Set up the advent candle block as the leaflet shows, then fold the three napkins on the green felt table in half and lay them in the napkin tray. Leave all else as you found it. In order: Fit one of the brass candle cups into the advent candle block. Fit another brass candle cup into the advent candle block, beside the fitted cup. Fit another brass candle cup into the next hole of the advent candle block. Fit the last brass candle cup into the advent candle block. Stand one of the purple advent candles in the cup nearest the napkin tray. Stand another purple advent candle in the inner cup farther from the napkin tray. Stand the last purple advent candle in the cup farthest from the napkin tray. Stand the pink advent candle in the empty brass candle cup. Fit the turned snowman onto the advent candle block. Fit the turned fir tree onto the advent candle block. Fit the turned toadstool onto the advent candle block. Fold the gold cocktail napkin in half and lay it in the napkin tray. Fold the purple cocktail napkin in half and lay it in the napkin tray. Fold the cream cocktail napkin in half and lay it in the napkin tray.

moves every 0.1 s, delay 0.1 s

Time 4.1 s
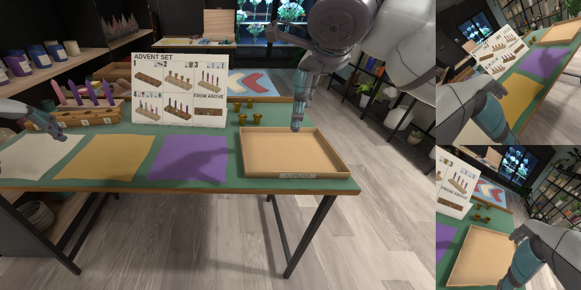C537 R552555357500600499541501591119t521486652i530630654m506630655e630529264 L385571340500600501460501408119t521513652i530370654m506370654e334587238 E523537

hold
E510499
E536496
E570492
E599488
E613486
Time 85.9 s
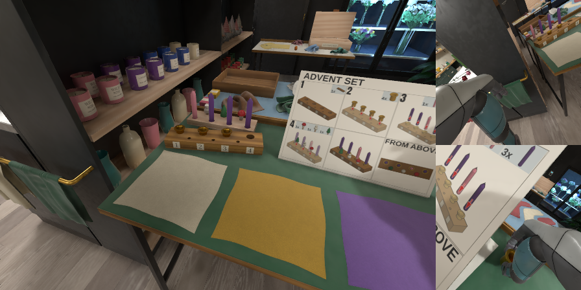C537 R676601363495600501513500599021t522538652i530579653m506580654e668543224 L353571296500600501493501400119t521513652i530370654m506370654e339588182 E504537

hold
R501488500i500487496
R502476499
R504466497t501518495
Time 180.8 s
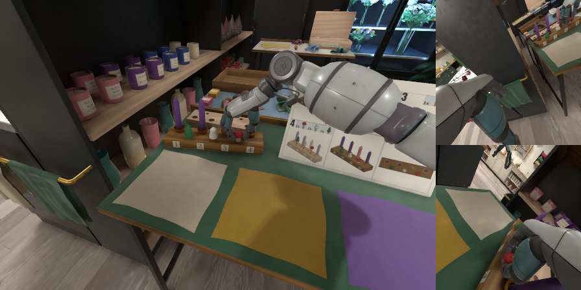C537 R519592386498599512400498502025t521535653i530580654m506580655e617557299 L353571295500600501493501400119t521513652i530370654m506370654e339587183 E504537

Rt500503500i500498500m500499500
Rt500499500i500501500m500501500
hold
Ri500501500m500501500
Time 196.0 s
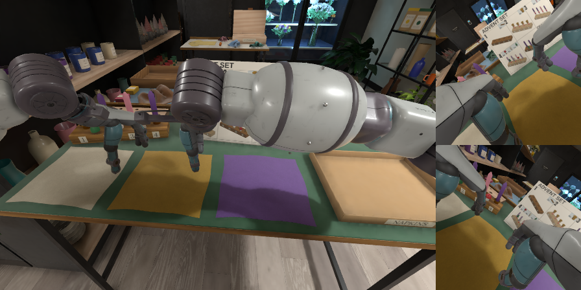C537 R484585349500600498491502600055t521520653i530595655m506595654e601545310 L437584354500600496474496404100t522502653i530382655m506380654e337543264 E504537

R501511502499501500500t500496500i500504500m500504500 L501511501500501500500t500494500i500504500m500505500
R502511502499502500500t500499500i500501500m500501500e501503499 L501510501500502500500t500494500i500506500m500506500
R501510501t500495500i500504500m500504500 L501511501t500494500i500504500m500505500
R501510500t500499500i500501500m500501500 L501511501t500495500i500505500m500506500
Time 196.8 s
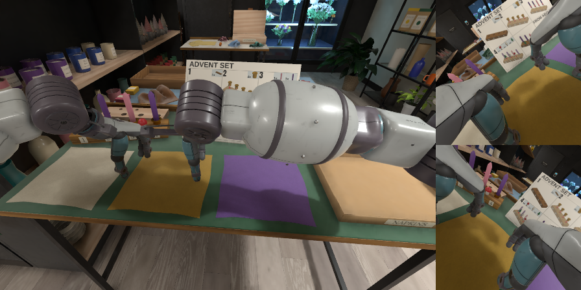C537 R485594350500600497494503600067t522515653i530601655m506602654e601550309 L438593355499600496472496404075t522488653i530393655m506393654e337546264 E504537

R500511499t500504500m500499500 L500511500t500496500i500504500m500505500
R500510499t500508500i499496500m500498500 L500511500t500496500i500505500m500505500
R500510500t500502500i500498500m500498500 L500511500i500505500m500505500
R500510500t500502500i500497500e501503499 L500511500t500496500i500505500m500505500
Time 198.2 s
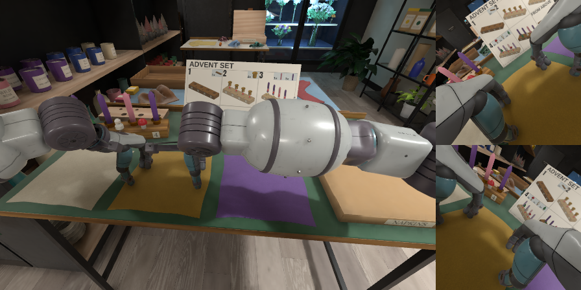C537 R485603350500600497494503600055t522521653i530596655m506596654e602554309 L438603355499600496472496404055t522480653i529404655m506404654e337549263 E504537

hold
hold
R499500501
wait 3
R500502499 L500501500
R500504499 L500502500
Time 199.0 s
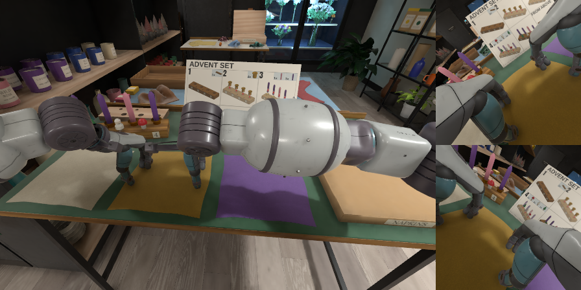C537 R485603350500600497494503600055t522521653i530596655m506596654e601554309 L438603355499600496472496404055t522480653i529404655m506404654e337549263 E504537

R500505500 L500503500
R500505501 L500503500
Li501500500
L500503500
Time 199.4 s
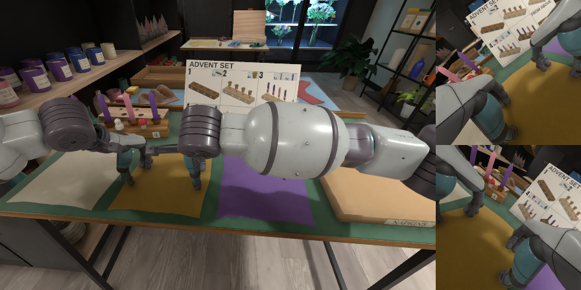C537 R485605350500600497494503600055t522521653i530596655m506596654e601555309 L438603355500600497472497404055t522480653i529404655m506404654e337549263 E504537

hold
L500503500
hold
R500501500
R500502500 Lm499500500
R500503500
Rt500504500i500497500m500499500 Lt500496500i500503500m500501500
Rt500509499i500494499m500497499 Lt500499500i500501500
Rt501514498i500490499m500495499 Lt500498500i500502500
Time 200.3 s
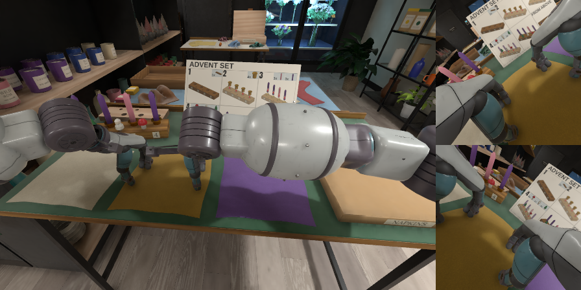C537 R485605350499600497494503600053t522522653i530596655m506596654e601556309 L438603355500600497472497404053t522478653i530404655m506405654e337549263 E504537

Lt500493499i500506499m500503499
Rt499494501i500500501m500500501 Lt499500500i500501500m499500500
Rt499492502i500500501m500500501 Lt500496500i500504500m500502500
Lt500501501i500499501m500500501
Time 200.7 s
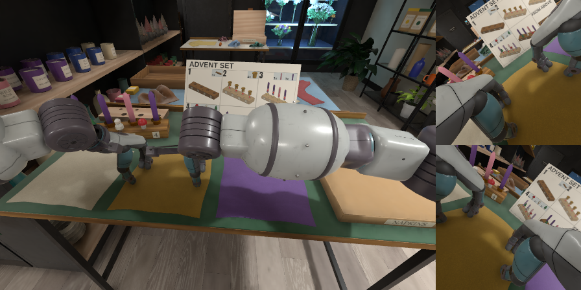C537 R485605350499600497494503600043t522529652i530591654m506592654e601556309 L438603355500600497472497404049t521475653i530405654m505406654e337549263 E504537

Rm500499500 Li500501500
Lt500494499i500506499m500502499
Rt500502500i500497500m500497500 Lt500499500i500502500m500502500
Rt500505499i500497499m500499500 Lt500499500i500505500m500504500
Rt500508499i500494499m500499500 Lt500497500i500504500m500501500
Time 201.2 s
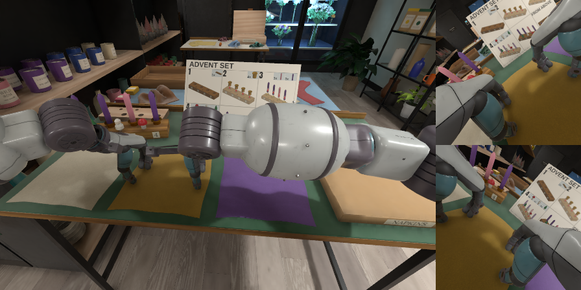C537 R485605350499600498494502600047t521525653i530591655m506592654e601556309 L438603355500600497472497404045t522472653i530406654m506407654e337549263 E504537

Rt501509499i500493499m500499500 Lt500501500i500501500m500501500
Lt500499500i500502500m500501500
Rt500495500i500499500 Lt500495499i500506499m500503500
Rt499495501i500499500m500497500 Lt500499500i500504500
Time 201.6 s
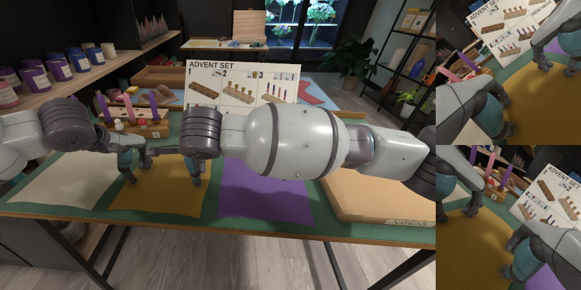C537 R485605350499600498494502600034t522534652i530588654m506590654e601556309 L438603355500600497472497404043t522472653i530406655m506410654e337549263 E504537

Rt500499500i500499500m500499500 Lt500501500i500501500m500499500
Rt500506500i500497500m500498500 Lt500497500i500504500m500501500
Rt501510498i500494499m500497499 Lt500501500i500502500
Ri500495499 Li500506500m500502500
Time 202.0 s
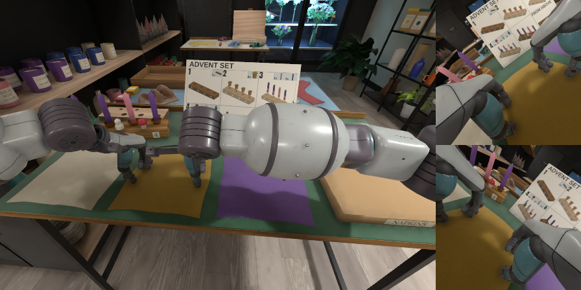C537 R485605350500600497494502600036t522532653i530587655m506590654e601556309 L438603355500600497472497404040t522470653i530407655m506411654e337549263 E504537

Rt499494501i500499500m500498500
Rt499494502i500498500m500498501 Lt500499500i500502499m500503500
Rt499496501i499500500m500502501 Lt500495499i500505499m500501500
Rt500504499i500497499m499500500 Lt500501500i500502499
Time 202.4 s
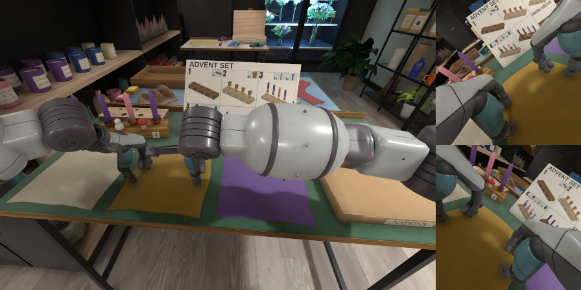C537 R485605350499600497494503600033t521533653i530586654m506587654e601556309 L438603356500600497472497404039t521470653i530408655m506413654e337549263 E504537

Rt500499500i500498500m500498500 Lt500501500i500501500
Ri500497500m500497500 Lt500494499i500506499m500503499
Lt501484496i500512498m500506498
Ri500497500 Lt502478494i500516497m500508498
Lt500506502i500498501m500499501
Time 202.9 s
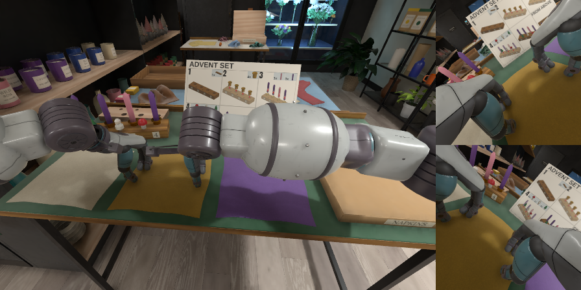C537 R485605350499600497494503600033t521532653i530586655m506585654e601556309 L438603355500600497472497404033t522466652i530409654m506416654e337549263 E504537

Ri500496500 Lt499513504i500495502
Lt499512504i500495502m500497502
Lt499506501m500497501
Ri500497499 L500502501t499500500i500500501m500500501
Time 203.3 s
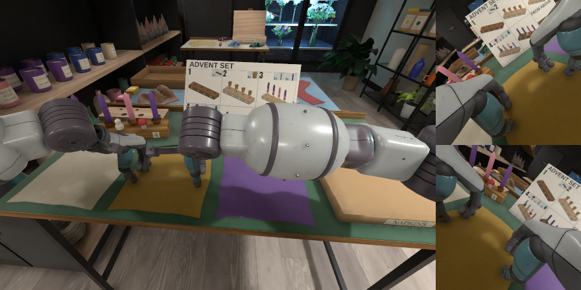C537 R485605350499600497494502600033t521532653i530586655m506584654e601556309 L438604355500600496472496404028t522465653i530417654m506418654e337549263 E504537

Rt500504499i500495499m500499500 Lt500499500i500501501
Rt501508498i500493498m500498499 Lt500499500i500501501
Rt501513497i500489498m500496499
hold
hold
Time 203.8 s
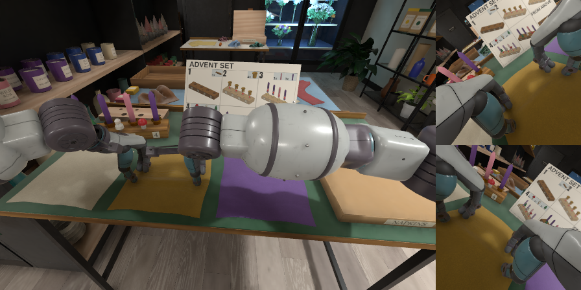C537 R485605350499600497494503600022t522539651i530581654m506582653e601556309 L438603355500600497472497404027t521466653i530418655m506418654e337549263 E504537

Rt501511497i499491497m500496499 Li500501500
Rt501508498m500496499 Lt500496499i500503499m500501499
Rt500505499i500494498 Lt501492498i500506498m500503499
Rt499498501i500500501m500498500 Lt501489498i500508498m500504499
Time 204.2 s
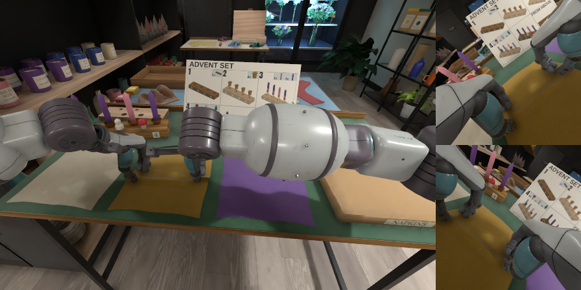C537 R485605350500600497494503600003t523551649i529571651m506578653e601556309 L438603355500600497472497404027t521466653i530419655m506418654e337549263 E504537

Rt499495502i500502502m500500501 Lt501491498i500508498
Rt499493503i500503502
Rt500496502i500502501m500500501 Lt501492498i500506499m500505499
Rt500498501m500499501 Li500504499
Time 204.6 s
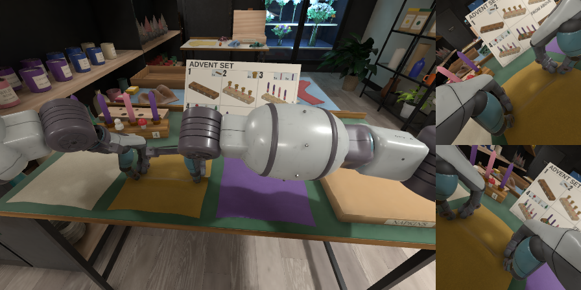C537 R485605350500600497494503600007t522547650i529571652m506577653e601556309 L438604355499600497472497404010t522455651i530427652m506421653e337549263 E504537

Rt500504499i500498500m500497500 Lt501488496i500508497m500506498
Rt500505499 Li500506498m500505499
R500501500t501511497i500493498m500495499 Lt501490497i500508498m500505499
Rt501512496i500492497m500495498 Lt501491497
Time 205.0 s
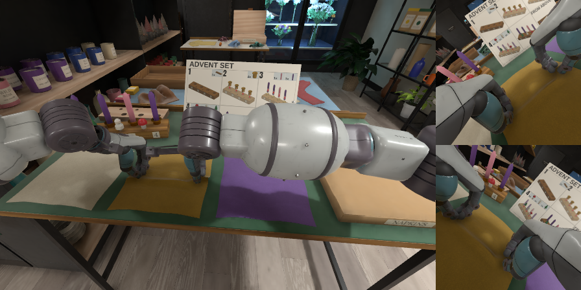C537 R485605350500600497494503600005t522548651i529570653m506575654e601556308 L438604355499600496472496404000t523447649i530432651m506427652e337549263 E504537

Rt501509497i500494498m500495499 Lt501491497i499508498m500503500
Rt501506498 Lt498511505i500495503m500497503
Rt501510496i500492497m500497499 Lt499510504i500494502m500495503
Ri500491497 Lt500499501i500501500m500499501
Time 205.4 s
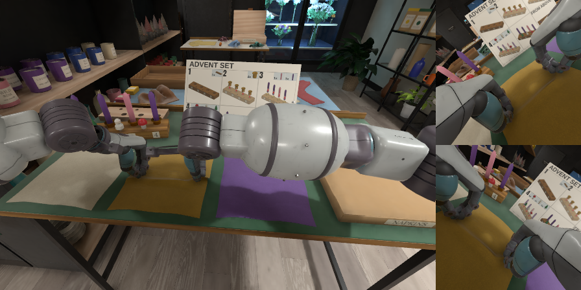C537 R485605350500600497494503600000t522553650i530568652m506570653e601556308 L438604355499600496472496404000t522448650i529432653m506430652e337549263 E504537

Rt502509497 Lt502485495i500508497m500504498
Rt502507498i499493498 Lt501485495i500508497
Rt502511496i499490496m500497499 Lt502483493i500510496m500506498
Rt503513495i499489496m500497499 Lt502484493i499511496
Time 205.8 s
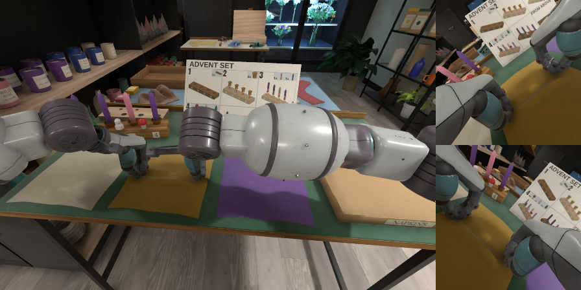C537 R485605350500600497494503600000t521555649i530567652m506568652e601556308 L438604355499600496472496404000t522447651i530433653m506432652e337549263 E504537

hold
Rt503513495 Lt503485494i499512496m500502500
Ri500488496m501497500 Lt503484494i500512495m500502499
Li500513495m500503499
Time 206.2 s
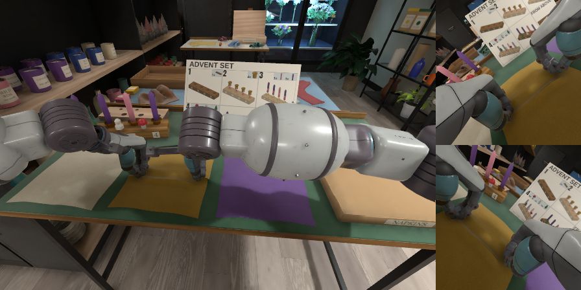C537 R485605350500600497494503600000t521555649i529567653m506568651e601556309 L438604355499600496472496404000t521445650i529433653m506434652e337549263 E504537

Rt503514495i500488495m500496499 Lt500508503i500497501m500496503
Ri499487495 Lt500504503i500501501m500500503
Rt503515494m500496498 Lt500502502m500501502
Lt501498501i500502501m500503501
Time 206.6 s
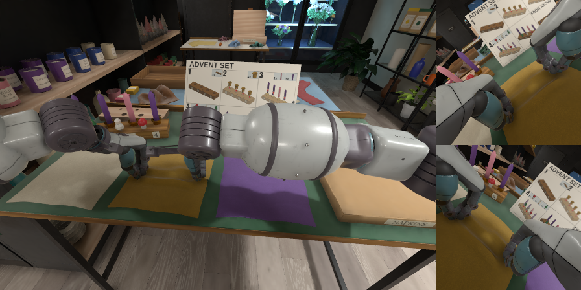C537 R485605350500600497494503600000t521555650i530566653m506567652e601556309 L438604355500600496472496404000t521450653i530433654m506434654e337549263 E504537

Rm501495499 Lt501495500i500504500m500505500
Li500504500
R500501500 Li500506500
R500498500t503516494i499486494 L500499500t501489496i500507497m500503498
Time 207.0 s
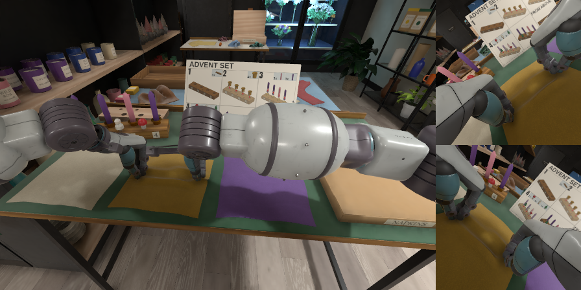C537 R485605350500600497494503600000t521555650i530566654m506566653e601556309 L438604355499600497472497404000t521449654i530435655m506437655e337549263 E504537

R500495500 L500495500t503478492i499513495m501507497
R500492500 L500492500t504470488i499518492m501509496
R500491500t504516493m500497498 L500491500i499516492m501509496
R500491500i500485494m500496498 L500491500i498515493
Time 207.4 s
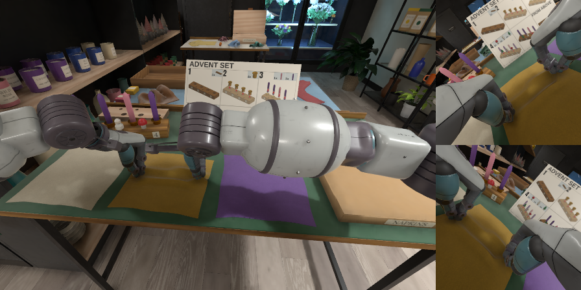C537 R485603350500600497494503600000t520556650i530566654m507564652e601555309 L438602355499600496472496404000t520448654i532440654m506440654e337549263 E504537

R500494500 L500494500t501499499i497497500m500497500
Ri499485494 L500497500t501502500i498498500m500496500
Rt503516493
L500500500t502497499i500503499m500499500
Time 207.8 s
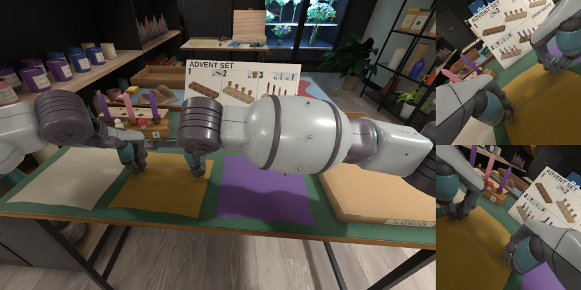C537 R485601350500600497494503600000t521556650i531566654m506564652e601554309 L438600355499600496472496404000t520448653i530434655m506437654e337548263 E504537

Lt502493498i500506498m500501500
Rt503512495i499488495m500498499 Lt502495499i500504499
Rt502504498i500493497m500501500 Lt502499499i500502499m501500500
Rt501497501i500498500m499503502 Lt501500500i500501500m500499500
Rt500494502i500501501m499504502
Rt500495501i500501500 Lt501498499i500502499m499500500
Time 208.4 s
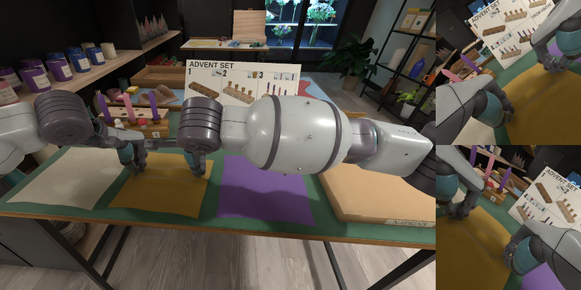C537 R485601350500600497494503600000t520553651i530567654m506566653e601554309 L438600355499600496472496404000t520449653i530435655m506436654e337548263 E504537

Rm500501500 Lt501499499i500501499
Rt502508497i500494497m501497498
Rt503518493i499487495m501494497 Lt501497499i500502499m501501500
Rt503521492i499486494m501493497 Lt501496499
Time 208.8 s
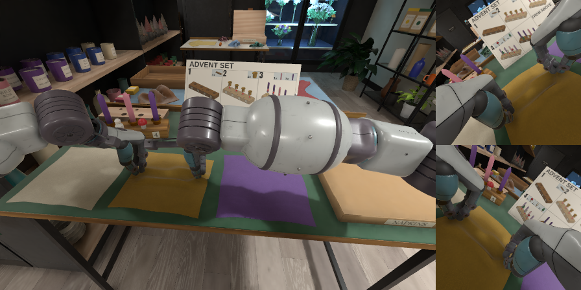C537 R485601350500600497494503600000t521552651i530566653m506566653e601554309 L438600355499600496472496404000t520449653i530435655m505436654e337548263 E504537

Rt500489503i500508502m500507502 Lt501497500m501500500
R500499499t500488502 L500499500t501502500i500497500m500496500
R500498498501500500500t500488502i500509502 Lt501504500
R500497498t500490501i500508501m500507501 L501498500501500500500t501508500i500493500m500492500
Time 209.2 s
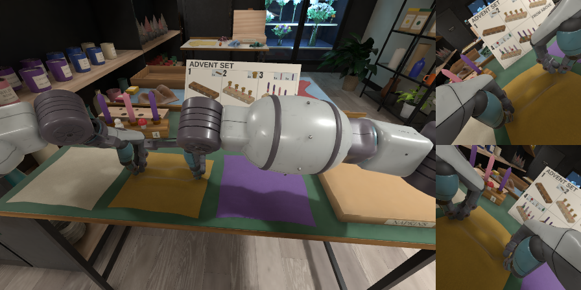C537 R485601350500600497494503600006t520545652i530572655m506571654e601554309 L438599355499600496472496404000t520449653i531434655m506434654e337548263 E504537

Rt500496501i500503500m500503500 Lt501503500i499498500m500497500
R500499499t501495501i500504500m500505500 L501499501t501504500i499496500m500496500
R500499499t501498500i500501499m500502499 L500499501t500503500m500498500
R500499498t501496500i500505500m500505500 Lt500506500i500494500m500494500
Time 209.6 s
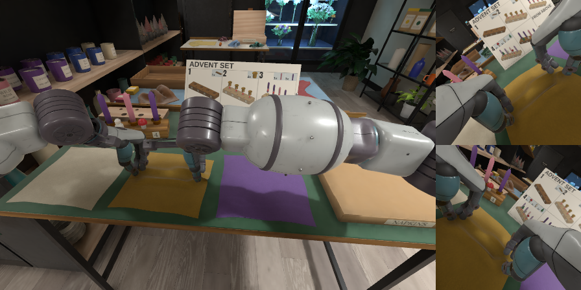C537 R485600349500600498494502600019t521538653i530577655m506576655e601554309 L438599355499600497472497404005t521455653i530429654m506429654e337548263 E504537

R500499498501500500500t500499500i499501499m500502500 Lt500503500i500497500m500497500
Rt500496500i499504499m500505500 Lt500505500i500495500m500495500
R500499499t500498500i500502500m500503500 L501500500t500503500i500498500m500498500
R500500499t500495500i500506500m500506500 Lt500506500i500495500m500495500
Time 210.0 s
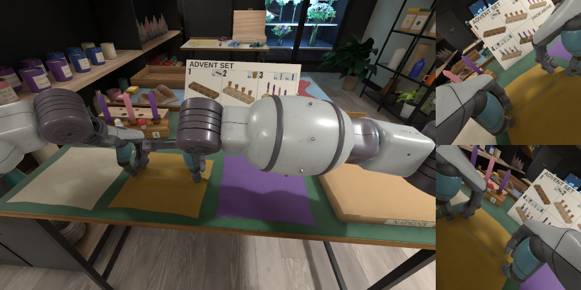C537 R485600349500600498494502600024t521536653i530580654m506580654e602554309 L438599355499600497472497404014t521459653i530425654m506425654e337548263 E504537

R500500498t500498500i500502500m500502500 Lt500503500i500497500m500497500
Rt500495500i500505500m500504500 L500501500t500505500i500495500m500495500
R500500498t500498500i500502500m500502500 Lt500502500i500497500m500497500
Rt500495500i500505500m500505500 L500502500t501505500i500495500m500495500
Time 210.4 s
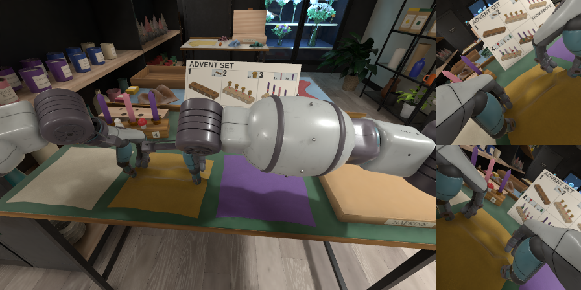C537 R485599348500600498494502600034t521531653i530586654m506585654e602554309 L439599355499600497472497404026t521465653i530419654m506419654e338548264 E504537

R500501499t501498500i500502500m500502500 Lt501503500i500497500m500497500
R500501499t501495500i500505500m500505500 L500502500t500506500i500495500m500495500
R500501498t500497500i500502500m500502500 Lt500502500i500498500m500498500
R500501498t500494500i500505500m500505500 L500501500t500505500i500495500m500495500
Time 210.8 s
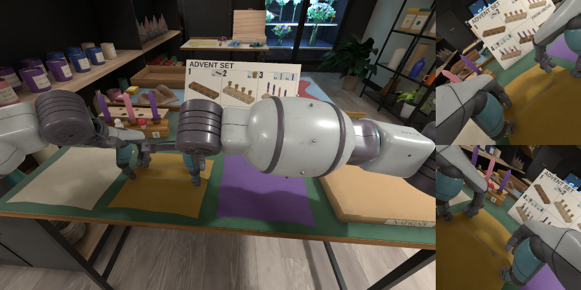C537 R485600347500600498494502600043t522527653i530590654m506590654e602554309 L439600355499600497472497404035t521470653i530414654m506414654e338548263 E504537

R500502498t500497500i500502500m500502500 L500501500t500503500i500497500m500497500
Rt500495500i500504500m500505500 Lt500506500i500494500m500495500
R500502499t500498500i500502500m500502500 L500501500t500508500i500493500m500493500
R500501499t500495500i500505500m500505500 L500501500t500510500i500490500m500490500
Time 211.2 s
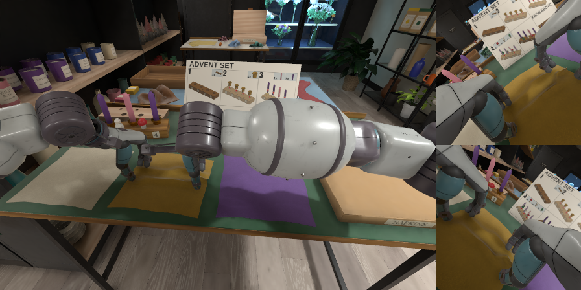C537 R485600347500600498494502600052t521522653i530594655m506594654e602554309 L439600355499600497472497404045t521475653i530409654m506409654e338548263 E504537

R500502499t500498500i500502500m500502500 L500502500t500511500i500490500m500489500
R500501499t500495500i500505500m500504500 Lt500511500i500489500m500489500
R500502499t500498500i500502500m500501500 Lt500511500i500489500m500489500
Rt500495500i500505500m500504500 L500501500t500511500i500489500m500489500
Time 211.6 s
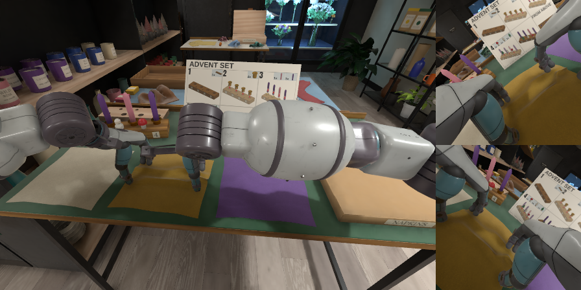C537 R485601346500600498494502600060t521518653i530598655m506598654e602555308 L439600355499600497472497404072t521488653i530396655m506396654e338548263 E504537

R500501500t500493500i500507500m500507500 Lt500512500i500489500m500489500
R500501500t500490500i500510500m500510500 L500501500t500509500i500492500m500491500
R500502500t500489500i500510500m500511500 L500501500i500495500m500495500
R500502500t500488500i500510500m500511500 L500502500
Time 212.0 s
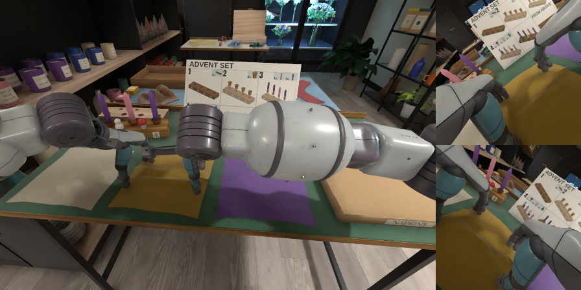C537 R485602346500600498494502600077t521510653i530607655m506607655e602555308 L439601355499600497472497404098t521501653i530383655m506383655e338549263 E504537

R500502500t500490500i500509500m500510500
R500502500 L500501500
R500502500 L500501500
R500502500
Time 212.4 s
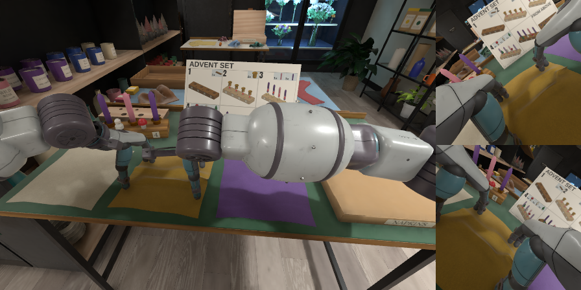C537 R485602346500600498494502600099t521498653i530617655m506618655e602556308 L439601355499600497472497404100t521502653i530382655m506382655e338549263 E504537

R500502500 L500501500
R500502500 L500501500
R500502500 L500502500
R500502500
